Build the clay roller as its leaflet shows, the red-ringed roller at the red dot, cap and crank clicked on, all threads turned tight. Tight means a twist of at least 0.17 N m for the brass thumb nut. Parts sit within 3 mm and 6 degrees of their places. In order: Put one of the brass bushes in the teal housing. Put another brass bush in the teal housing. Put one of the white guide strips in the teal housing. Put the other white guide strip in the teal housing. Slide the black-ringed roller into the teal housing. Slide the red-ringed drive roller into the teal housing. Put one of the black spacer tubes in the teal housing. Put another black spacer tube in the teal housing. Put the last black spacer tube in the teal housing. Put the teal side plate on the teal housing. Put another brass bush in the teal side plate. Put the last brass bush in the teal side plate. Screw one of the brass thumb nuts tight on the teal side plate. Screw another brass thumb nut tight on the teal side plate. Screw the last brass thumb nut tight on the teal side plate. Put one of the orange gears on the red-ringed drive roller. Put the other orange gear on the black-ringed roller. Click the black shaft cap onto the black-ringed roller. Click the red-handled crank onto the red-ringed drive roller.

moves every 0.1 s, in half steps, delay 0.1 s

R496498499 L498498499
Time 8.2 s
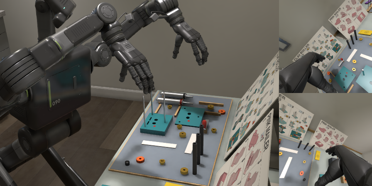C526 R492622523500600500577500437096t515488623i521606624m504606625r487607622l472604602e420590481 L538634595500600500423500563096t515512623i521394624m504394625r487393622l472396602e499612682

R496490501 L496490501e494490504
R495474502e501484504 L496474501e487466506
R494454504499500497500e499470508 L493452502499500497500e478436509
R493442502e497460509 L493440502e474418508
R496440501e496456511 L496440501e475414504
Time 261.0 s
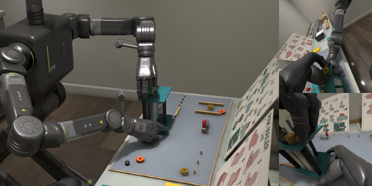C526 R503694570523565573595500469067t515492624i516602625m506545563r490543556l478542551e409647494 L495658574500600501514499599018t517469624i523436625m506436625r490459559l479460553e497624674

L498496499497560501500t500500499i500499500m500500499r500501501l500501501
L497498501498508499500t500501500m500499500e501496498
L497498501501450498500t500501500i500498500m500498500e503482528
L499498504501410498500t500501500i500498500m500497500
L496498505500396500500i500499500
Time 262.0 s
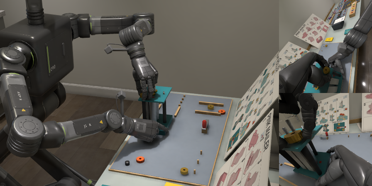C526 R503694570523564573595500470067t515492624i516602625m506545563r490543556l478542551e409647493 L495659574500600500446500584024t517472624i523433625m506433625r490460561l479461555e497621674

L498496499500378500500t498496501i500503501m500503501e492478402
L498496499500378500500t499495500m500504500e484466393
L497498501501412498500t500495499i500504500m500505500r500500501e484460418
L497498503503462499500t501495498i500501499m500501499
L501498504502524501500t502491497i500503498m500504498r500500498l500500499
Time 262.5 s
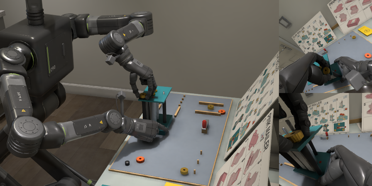C526 R503694570523564573595500470067t515492624i516602625m506545563r490543556l478542551e409647493 L495658574500600499401500515020t514470625i524436626m506435626r490460566l478461559e496614654

L500498506502576501500t502486496i499505498m500506497r500500497l501500497
L502498505500608500500t501489497m500506498
L501498504500618500500t500488497r500500497l501499497
L501498503500618500500t500487496i499506498r500500497l501499498
L500498500500614500500l500500498
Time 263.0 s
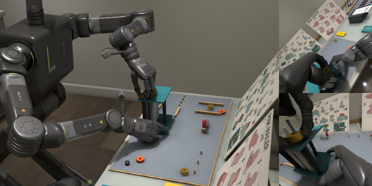C526 R503694570523565573595500470067t515492624i516602625m506545563r490543556l478542551e409647493 L495659574500600501431499572018t516468624i524435625m506436625r490460562l479460556e497616667

L500498500497610501500t499488497i499506499r500500497l500500498
L500496500497608501500l500500498
L502498501497604501500
L501498498498608499500m500506498r500499497l500499498
L501498498498602499500
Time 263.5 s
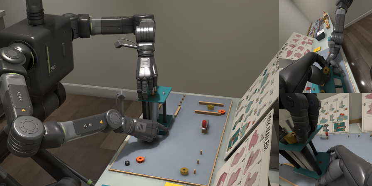C526 R503694570523565573595500470067t515492624i516602625m506545563r490543556l478542551e409647493 L495658574500600501511499599018t516469624i523436625m506436625r490460559l479460553e497622675

Rt501526503 L498498499498572499500
hold
L497498501500508500500t498487496m500504498r499499499l500499499
hold
hold
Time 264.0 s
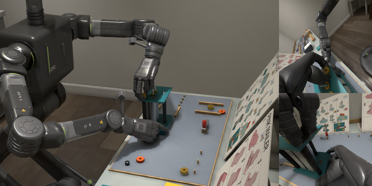C526 R503694570523565573595500470067t515492624i516602625m506545563r490543556l478542551e409647493 L495658574500600500549500587018t516469625i523436625m506436625r490458556l478459551e497626668

hold
L499498502500494500500t499494498i500503499m500503499
L499498502500482500500t501500500i500501500m500501500
L499498504501450498500t500501500i500499500m500499500
L499498504501418498500t500501500i500498500m500498500e501472545
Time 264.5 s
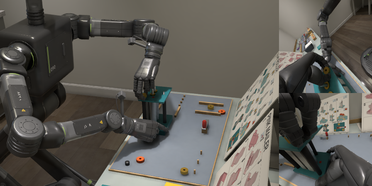C526 R503694570523564573595500470067t515492624i516602625m506545563r490543556l478542551e409647493 L495658574500600500543500590019t516470625i524435626m506436625r490458556l478458551e497626669

L498498506500398500500t500502500i500497500m500497500
L496498505498396499500t501503500i500497500m500497500e500486523
L497498503498396499500e500510494
L497498501498390499500m500499500
L498498499500386500500i500501500
